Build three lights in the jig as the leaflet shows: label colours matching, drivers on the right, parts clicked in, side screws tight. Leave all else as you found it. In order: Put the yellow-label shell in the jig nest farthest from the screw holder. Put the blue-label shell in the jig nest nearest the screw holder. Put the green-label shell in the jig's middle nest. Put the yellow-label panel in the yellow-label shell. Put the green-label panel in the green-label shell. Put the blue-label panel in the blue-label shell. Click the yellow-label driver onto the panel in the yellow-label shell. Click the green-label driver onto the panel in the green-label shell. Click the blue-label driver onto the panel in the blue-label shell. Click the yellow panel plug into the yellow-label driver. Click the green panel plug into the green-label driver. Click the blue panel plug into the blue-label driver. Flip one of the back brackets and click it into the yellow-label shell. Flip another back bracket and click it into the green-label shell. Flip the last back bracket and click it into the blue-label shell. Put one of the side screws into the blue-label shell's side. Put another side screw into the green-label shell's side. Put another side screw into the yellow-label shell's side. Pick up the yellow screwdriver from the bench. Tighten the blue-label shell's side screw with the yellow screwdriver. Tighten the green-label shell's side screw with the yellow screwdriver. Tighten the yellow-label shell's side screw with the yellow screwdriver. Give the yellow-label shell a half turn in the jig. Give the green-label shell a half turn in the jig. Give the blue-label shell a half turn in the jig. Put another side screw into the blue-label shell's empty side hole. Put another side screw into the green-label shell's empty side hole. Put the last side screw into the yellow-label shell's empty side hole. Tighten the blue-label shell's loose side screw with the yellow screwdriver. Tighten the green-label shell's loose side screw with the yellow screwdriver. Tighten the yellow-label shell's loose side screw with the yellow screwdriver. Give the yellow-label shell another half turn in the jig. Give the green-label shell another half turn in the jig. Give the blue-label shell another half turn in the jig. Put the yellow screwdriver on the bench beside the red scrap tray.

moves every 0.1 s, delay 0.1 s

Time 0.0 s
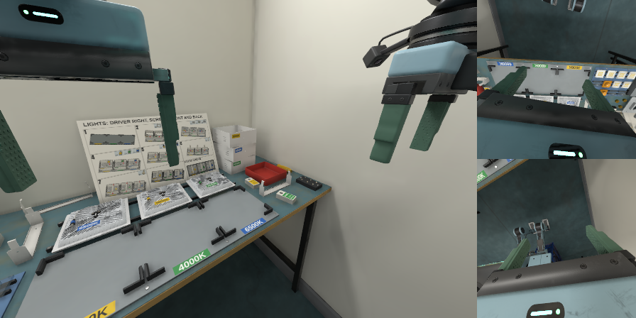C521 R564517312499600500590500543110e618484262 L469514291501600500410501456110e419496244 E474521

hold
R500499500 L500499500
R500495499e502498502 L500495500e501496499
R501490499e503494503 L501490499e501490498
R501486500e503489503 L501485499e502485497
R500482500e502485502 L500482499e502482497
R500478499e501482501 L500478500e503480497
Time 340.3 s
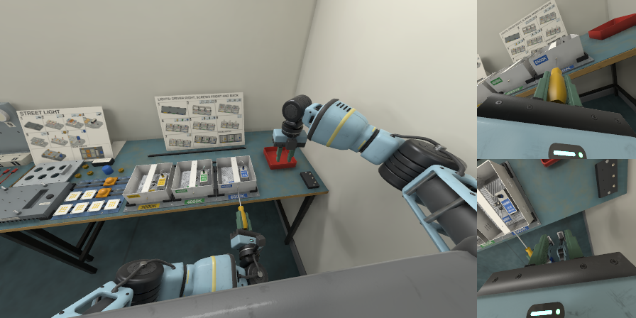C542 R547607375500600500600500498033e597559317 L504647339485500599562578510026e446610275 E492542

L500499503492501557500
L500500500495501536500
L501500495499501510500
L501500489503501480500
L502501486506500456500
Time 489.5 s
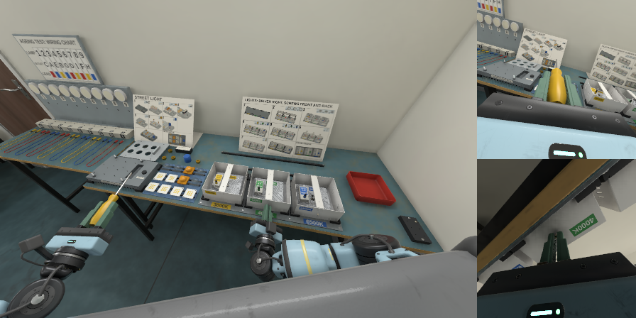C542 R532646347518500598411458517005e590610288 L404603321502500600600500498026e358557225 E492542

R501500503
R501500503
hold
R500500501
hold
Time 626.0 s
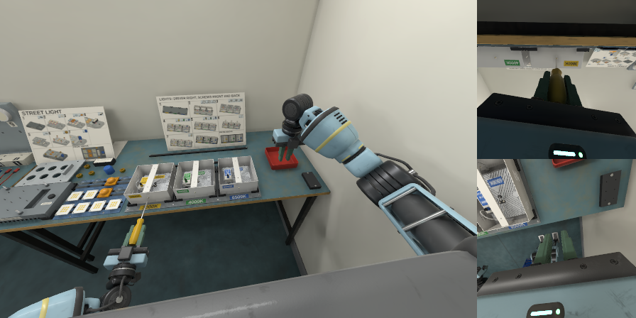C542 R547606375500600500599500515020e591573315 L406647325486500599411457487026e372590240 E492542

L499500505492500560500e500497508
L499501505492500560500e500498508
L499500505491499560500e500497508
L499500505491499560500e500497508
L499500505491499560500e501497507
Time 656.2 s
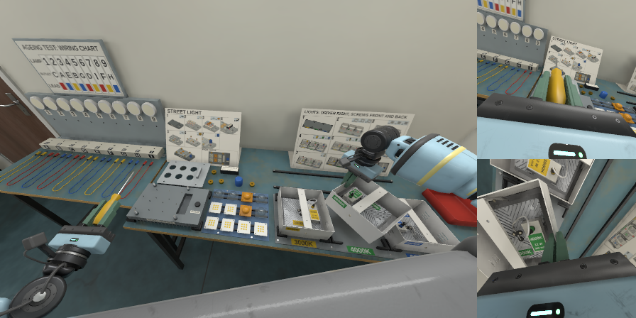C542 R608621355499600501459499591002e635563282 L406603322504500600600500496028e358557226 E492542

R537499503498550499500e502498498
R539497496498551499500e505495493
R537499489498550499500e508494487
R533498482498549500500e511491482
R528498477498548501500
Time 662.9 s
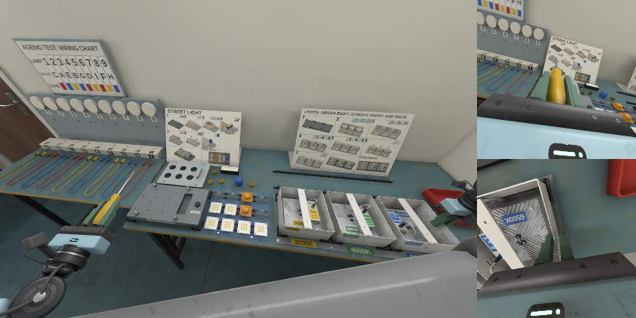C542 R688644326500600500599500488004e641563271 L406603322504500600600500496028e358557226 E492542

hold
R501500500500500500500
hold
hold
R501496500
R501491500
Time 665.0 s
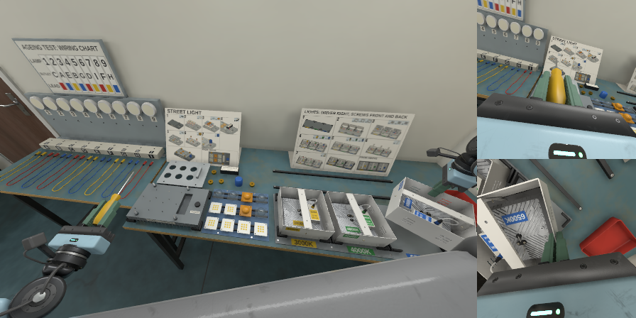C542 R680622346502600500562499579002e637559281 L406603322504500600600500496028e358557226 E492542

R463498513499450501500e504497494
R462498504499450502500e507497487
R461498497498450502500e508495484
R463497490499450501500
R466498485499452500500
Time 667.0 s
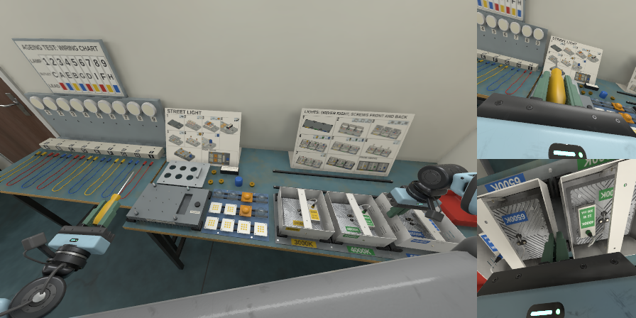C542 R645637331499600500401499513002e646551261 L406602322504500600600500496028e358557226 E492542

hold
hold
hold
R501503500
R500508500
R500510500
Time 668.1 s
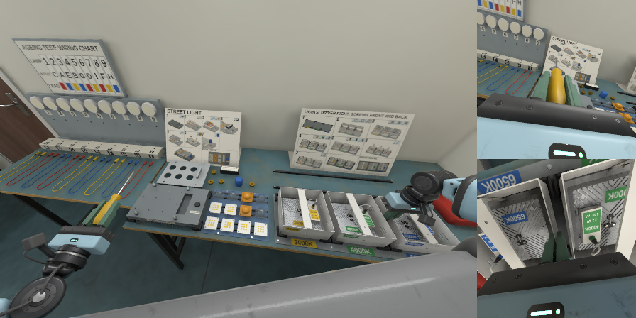C542 R645644331500600500401500512002e645554263 L406603322504500600600500496028e358557226 E492542

hold
R500500500
R500502500
hold
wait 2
R500504500500499501511
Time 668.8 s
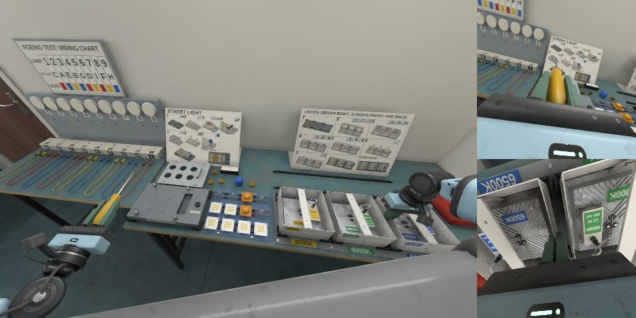C542 R645645331501600500401501512002e645554263 L406603322504500600600500496028e358557226 E492542

hold
R500503500500500500500
hold
R500497499
R500483500
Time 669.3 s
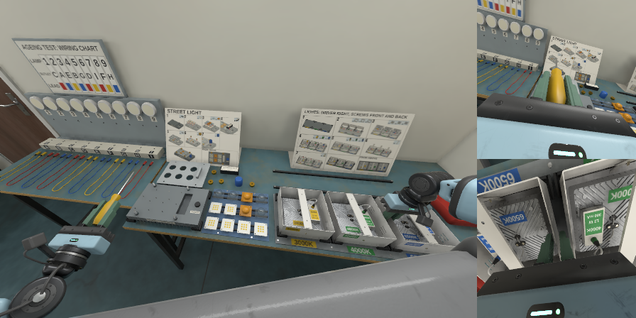C542 R645646331500600500401500511013e645555263 L406603322504500600600500496028e358557226 E492542

R500467500
R500455500
R499449500500500500521
R493448501500504500500
R485453501500510500500
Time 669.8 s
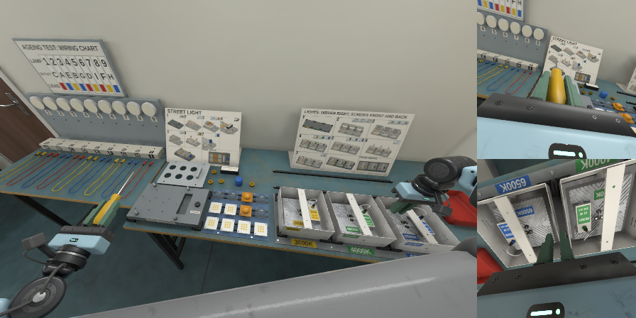C542 R645627331500600500401500512014e647547258 L406603322504500600600500496028e358557226 E492542

R472469501500519500500
R462485502500527500500
R456495503499530501500
R456496504500531501500
R456497503500531500500
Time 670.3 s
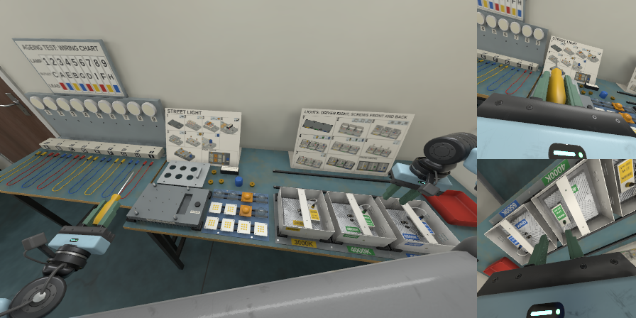C542 R629613332500600500412500548034e647546258 L406603322504500600600500496028e358557226 E492542

R456496503500531500500
R455497503500531501500e494512519
R456497503500531501500
R456496503500531500500
R456497502499530500500
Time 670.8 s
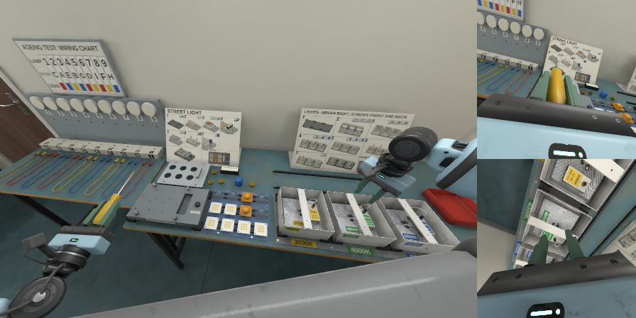C542 R605611334500600501453500588034e644552267 L406603322504500600600500496028e358557226 E492542

R456497503499530501500
R456497503500531501500 L502500500
R456496503500531500500 L515501503500503501500
R456496503500531500500e479513530 L531503506501507502500
R456497503500531500500e477511530 L544504509501509502500
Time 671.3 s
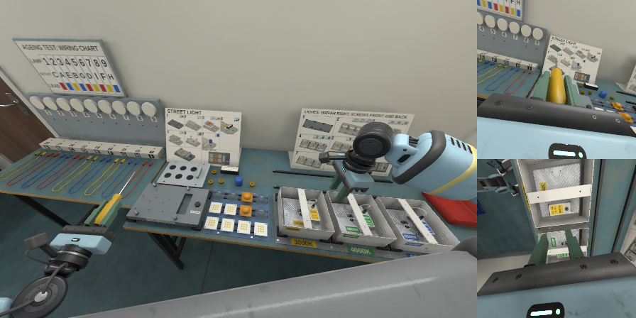C542 R580609335500600500508500600034e636561282 L409603322506500600600501494028e358558227 E492542

R456497503500531501500 L550504510501510502500
R456497503500531501500 L552504509501511503500
R456496503499531500500 L553505509501511503500
R456496503499531500500e469505529 L553505509501511502500e515515537
R456497503500531500500e470497527 L553505509501512503500e517513538
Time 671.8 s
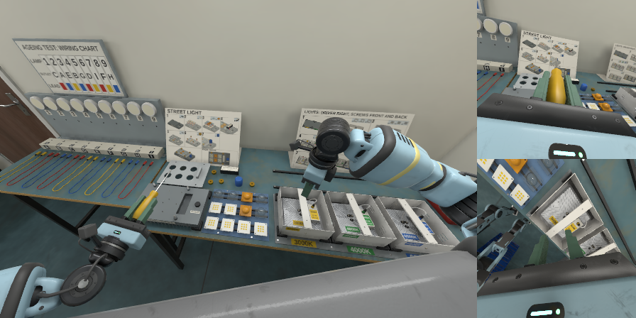C542 R554607337500600500565500576034e617568302 L438606328526499597596506474028e364568249 E492542

R456496503500530500500e470491526 L553504510501512503500e519513536
R455496502500530501500e467492525 L553504509501511503500e522513535
R455496502500531501500e467491523 L552505509501511503500e524512534
R456497503500531501500e464493520 L552505508501511503500e526510533
R456496503500531500500e462496518 L552504508501511502500e528509531
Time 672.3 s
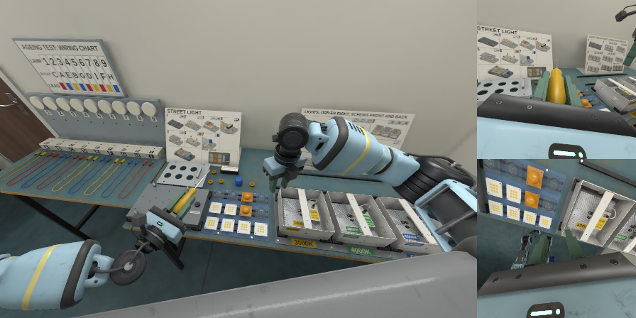C542 R530605338500600500596500528034e599564314 L467608333546499589588512454028e377575268 E492542

R456496503500530500500e462491517 L550504508501510503500e528507529
R456497503500530500500e462490515 L541504507500509502500e524505524
R456496503500531501500 L530503505500507502500
R456496502500531501500 L516502502
R458496502500529500500
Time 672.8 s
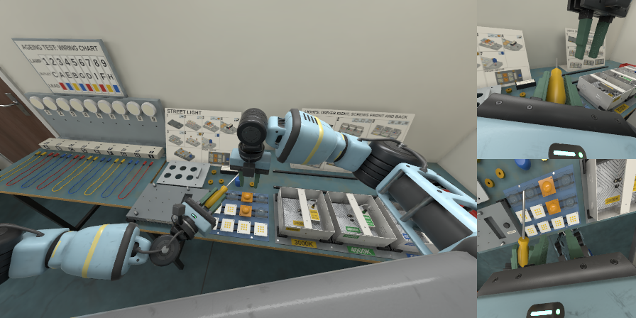C542 R508603340500600500597499476034e582561321 L487610337559500581580516442028e387577278 E492542

R464497502500524500500
R473498501500519500500
R486499501500511501500
R496499500
hold
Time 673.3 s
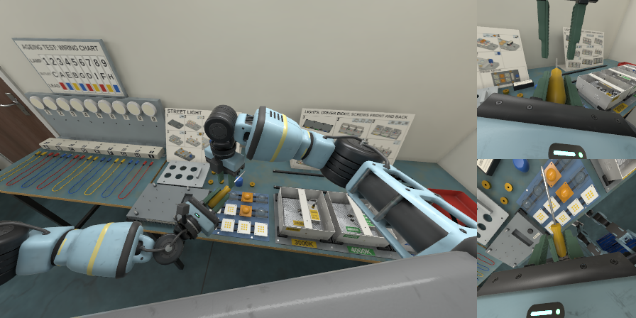C542 R492601341500600500580499440034e565561322 L489610337560500580579516441028e388578279 E492542

hold
hold
hold
hold
R502509502
R503517503
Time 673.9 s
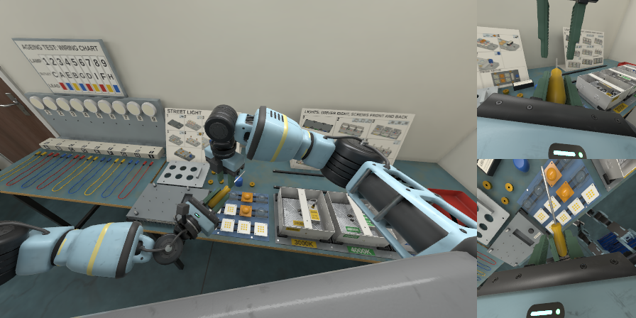C542 R492602341500600500580500440034e565561322 L489610337559500580579516441028e388578279 E492542

R503518502
R501515501
R500514500
R500513500
R500507500
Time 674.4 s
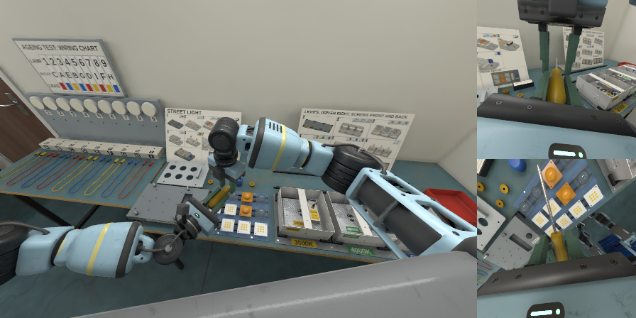C542 R493611342500600500580500440034e567566321 L489610337559500580579516441028e388578279 E492542

hold
hold
R500500499500500499466
hold
hold
hold
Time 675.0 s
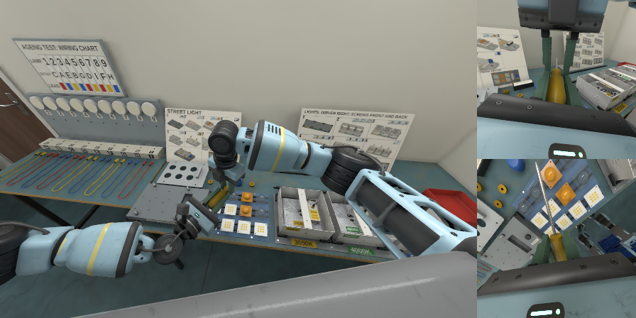C542 R493612341501600500580499440021e566566321 L489610337560500580579516441028e388578279 E492542

hold
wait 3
L500500500500500500513
hold
hold
hold
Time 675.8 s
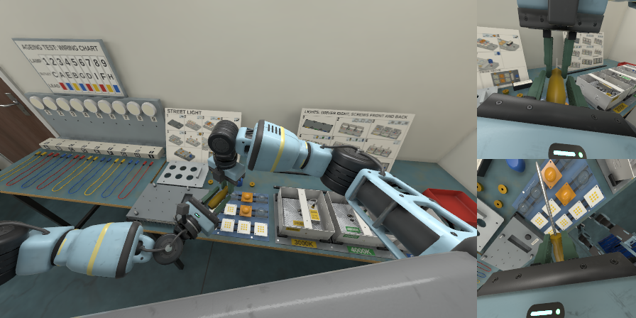C542 R493612341501600500580499440020e566566321 L489610337560500580579516441041e388578279 E492542

L494500493
L484500480
L473500468500499500520
L465499463500498499500e470495467
L457497467500495498500e469491463
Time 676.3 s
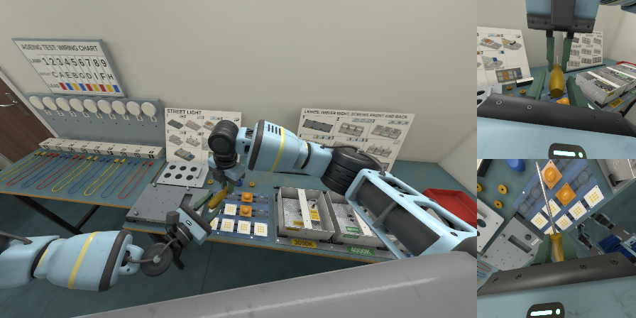C542 R493612341501600500580499440020e566566321 L482610329559500581580516442049e382577272 E492542

L450494477499490497500e470489460
L445492485499486496500e473488459
L443490489499485496500e476486460
Re501497501 L442490491498484495500e479483460
L441490492498484495500
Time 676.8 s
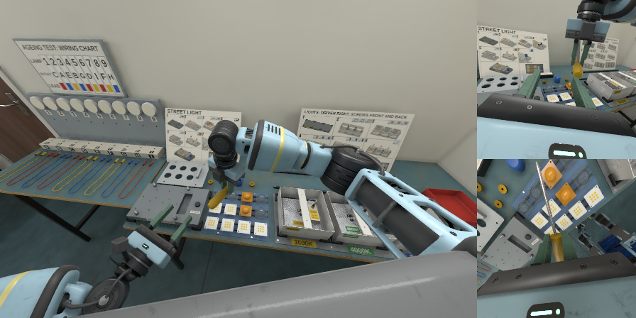C542 R493612341501600500580499440020e566566321 L452606316540499592591510460061e364569246 E492542

L442489492499484496500
L442491492499483496500
L447491492499485496500
L457493493499488497500
L472495496499492498500
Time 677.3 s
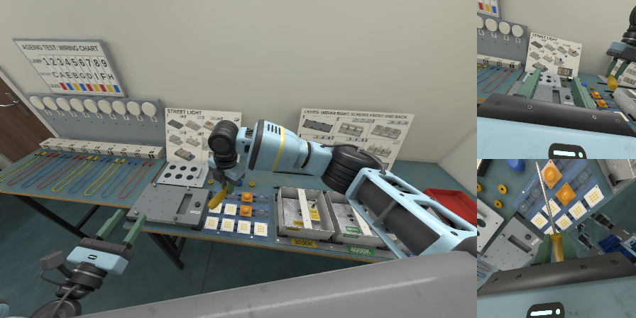C542 R493612342501600500580499440020e567565321 L424601312514500599599502486061e359560229 E492542

L488498498500496499500
hold
hold
hold
R500499500 L500500500
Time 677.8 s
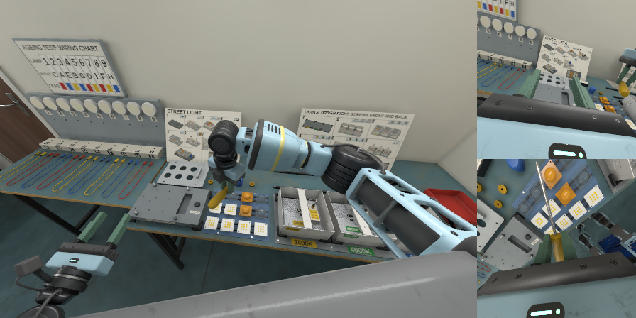C542 R493612342501600500580499440020e566565321 L417600311507500600600500493061e358558224 E492542

B501498499
B501494498
B501490496
B502487495
L501499500 B502484494
B503481494
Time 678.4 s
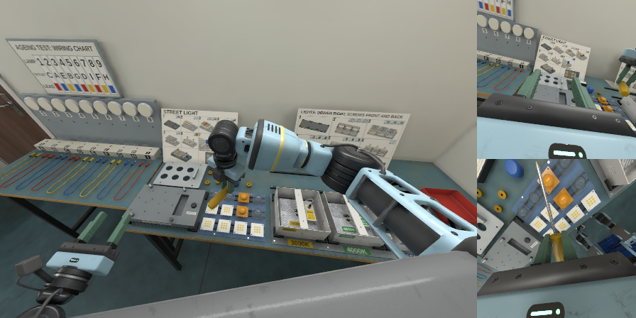C542 R493612342501600500580499440020e568565322 L417600311507500600600500493061e359558225 E492542

B503479492
B503476491
B503474490
B504471490
B505469489
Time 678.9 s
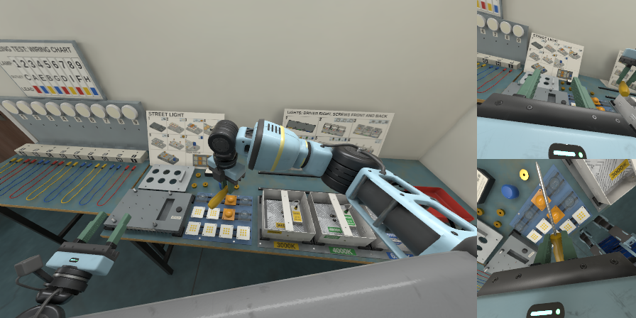C542 R493612342501600500580499440020e567565321 L417600311507500600600500493061e358558224 E492542

B505467488
B505465487
B505464487
B505463486
B505462486
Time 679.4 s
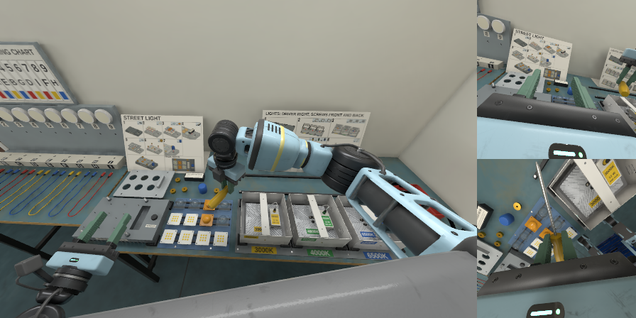C542 R493612342501600500580499440020e569565322 L417600311507500600600500493061e360558226 E492542

B505461486
B505461486
B505461485
B505460485
B505460486
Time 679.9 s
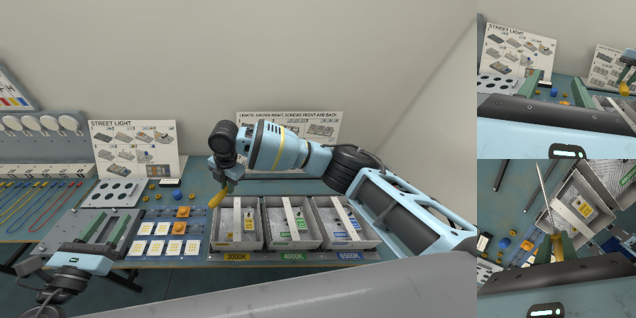C542 R493612342501600500580499440020e566565321 L417600311507500600600500493061e358558224 E492542

B505462486
R500500500 B505463486
B505464487
B505465487
B505467488
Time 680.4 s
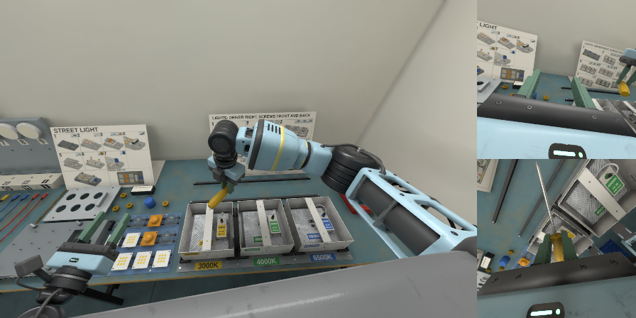C542 R493612342501600500580499440020e567565321 L417600311507500600600500493061e358558224 E492542

B504469488
B504470489
B504473490
B503476491
B503478492
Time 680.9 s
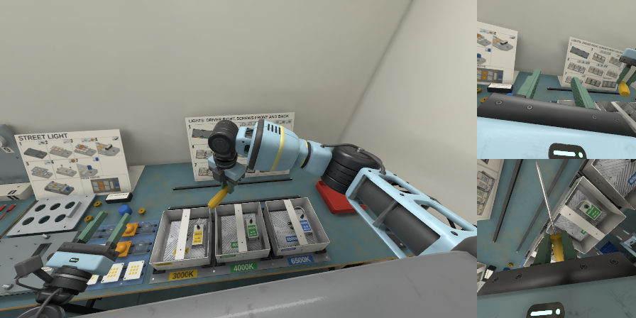C542 R493612342501600500580499440020e568565321 L417600311507500600600500493061e359558225 E492542

B503481493
B502484494
B502487495
B502490497
B501493498
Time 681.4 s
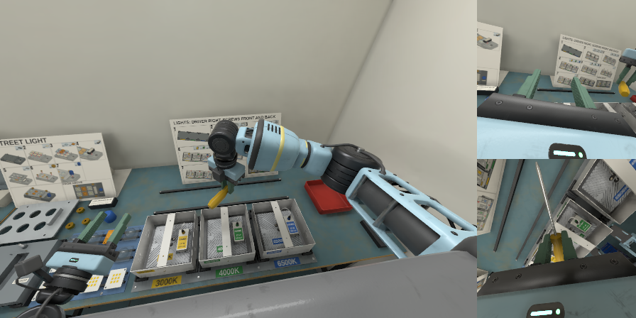C542 R493612342501600500580499440020e566565321 L417600311507500600600500493061e358558224 E492542

B500496499
hold
hold
hold
hold
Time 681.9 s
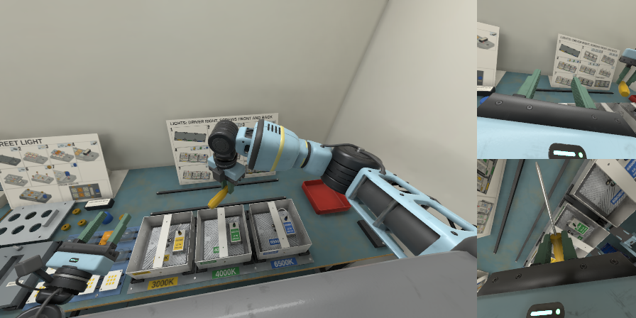C542 R493612342501600500580499440020e566565322 L417600311507500600600500493061e358558224 E492542

hold
hold
hold
R516502503500497498500
R533504507499493497500
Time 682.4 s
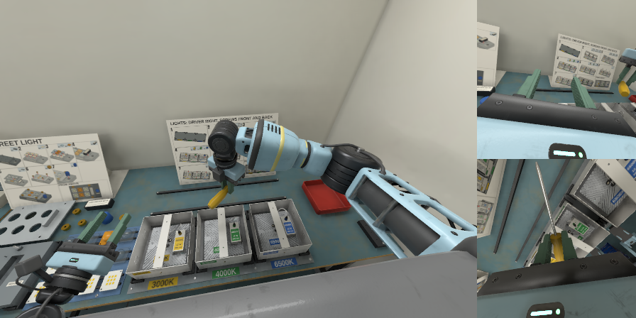C542 R493612342501600500580499440020e566565321 L417600311507500600600500493061e358558224 E492542

R545505510498491496500
R551506512498490495500
R553507512499489495500
R553506512499489495500e536494493
R553506512498489494500e534492492
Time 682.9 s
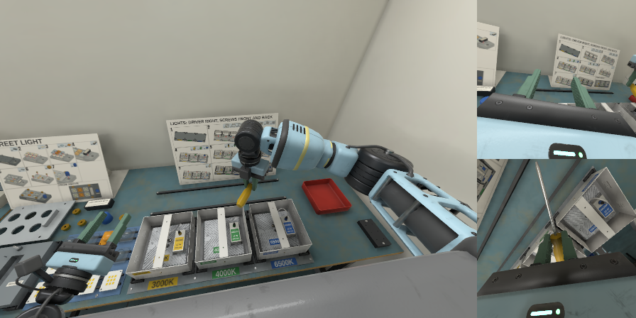C542 R516615347508600499589492455020e583565319 L417600311507500600600500493061e358558224 E492542

R553505512498489494500e531494491
R553506512499489495500e530495489
R553506513499489495500e529494488
R553506513499489495500
R552506512499490495500
